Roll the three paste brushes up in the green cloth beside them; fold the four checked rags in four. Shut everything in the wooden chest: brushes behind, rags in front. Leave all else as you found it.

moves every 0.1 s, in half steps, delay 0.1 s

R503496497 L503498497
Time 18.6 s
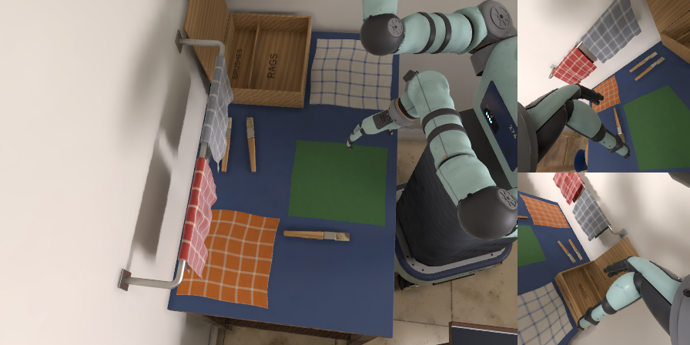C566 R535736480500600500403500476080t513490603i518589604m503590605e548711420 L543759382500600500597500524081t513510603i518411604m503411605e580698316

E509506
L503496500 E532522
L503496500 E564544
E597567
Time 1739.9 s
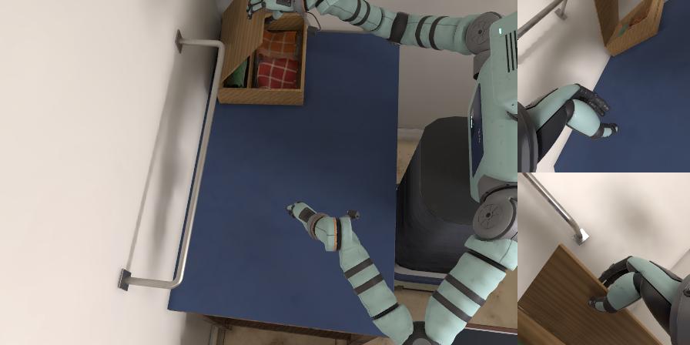C566 R476762479433574506427432506027t513519604i518559605m503559605e579792486 L501809349490599509573514433024t513479605i518442605m503442605e563773268

R528516498501500504500
R528516496
R528516496500500502500
R526518498501500504500
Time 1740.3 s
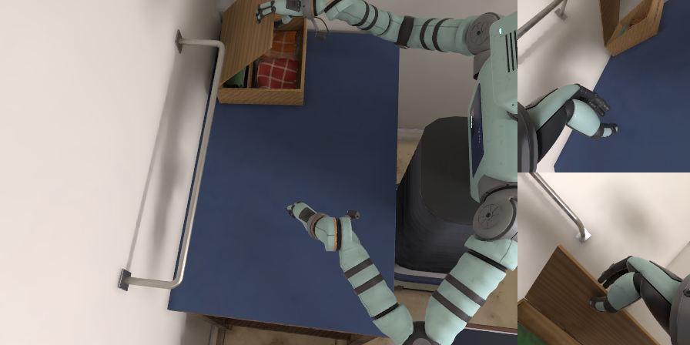C566 R482767478431572506428431506027t512519604i518559605m503559605e585797486 L501809349490599509573514433024t513479605i518442605m503442605e563773268

R522516499
R516510498
R512504498
R508502499
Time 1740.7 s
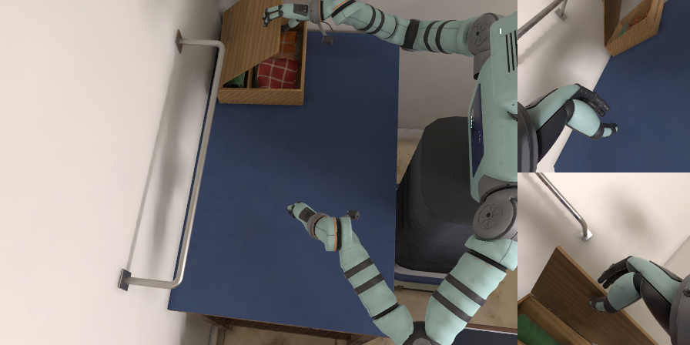C566 R486770478430571507429430506027t512519604i518559605m503559605e589801486 L501809349490599509573514433024t513479605i518442605m503442605e563773268

Rt501502500
R502496500498500502500
hold
R502496500500500500500
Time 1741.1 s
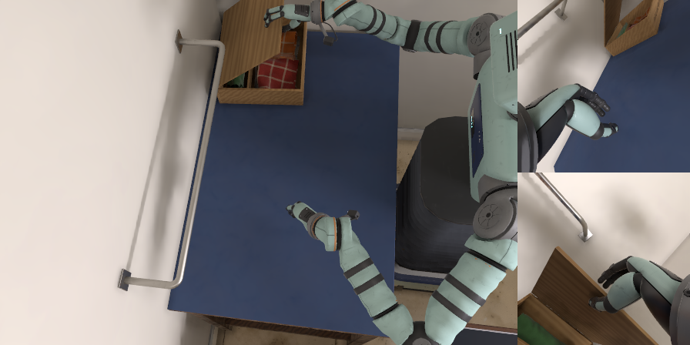C566 R486770478430571506430429506027t513519605i518559605m503559605e590801486 L501809349490599509573514433024t513479605i518442605m503442605e563773268

Rt501502500
hold
R504500499
R508504499
R514510498t500502500
R520516497
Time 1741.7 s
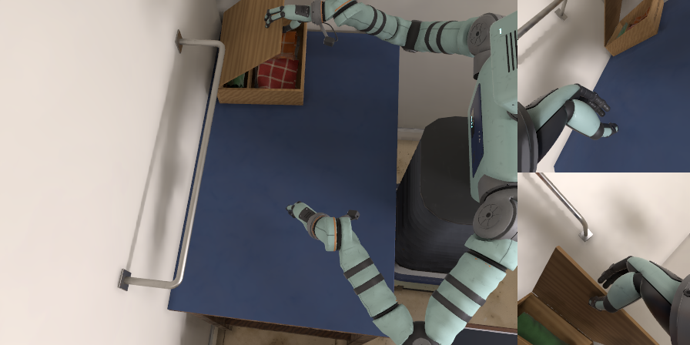C566 R487771478430571506429429506026t513520605i518559605m503559605e592802486 L501809349490599509573514433024t513479605i518442605m503442605e563773268

R522520497
R522522497
R522522499
R522522499
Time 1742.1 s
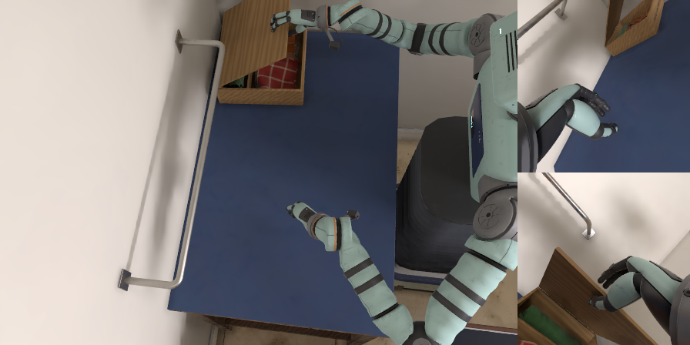C566 R491776477430571506429429506026t513520605i518559605m503559605e598806485 L501809349490599509573514433024t513479605i518442605m503442605e563773268

R520522497t500501500
R520524497
R520524497
R518524500
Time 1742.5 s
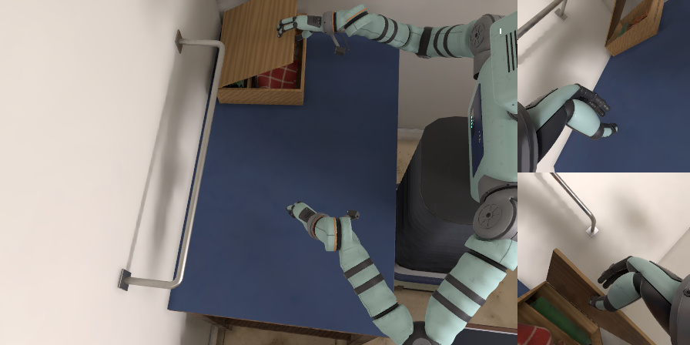C566 R495782477430571506430429506026t513520605i518559605m503559605e604809484 L501809349490599509573514433024t513479605i518442605m503442605e563773268

R518524498
R516526498t500500499
R516526498500500498500
R516526498
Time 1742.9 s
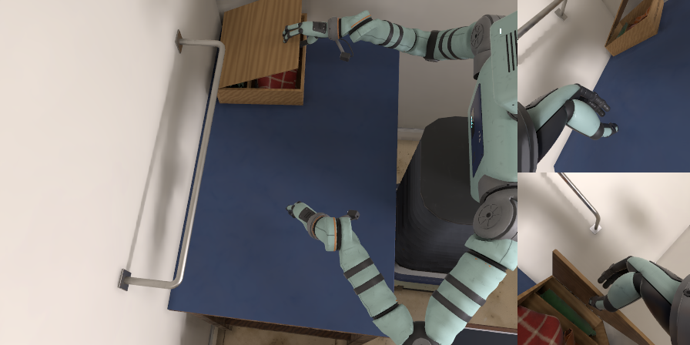C566 R499789477430571506429429506026t513520604i518559605m503559605e609812483 L501809349490599509573514433024t513479605i518442605m503442605e563773268

R514526500
R514526500500500498500
R512526498
R510524499500500498500
